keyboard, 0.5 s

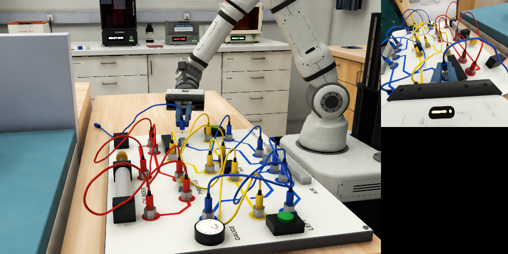R -23 315 1010, -7 42 -91, -100 0 8, 12. Base. Camera 402, 0 31 95, 100 0 0

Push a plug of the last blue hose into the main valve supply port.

> f15 x12
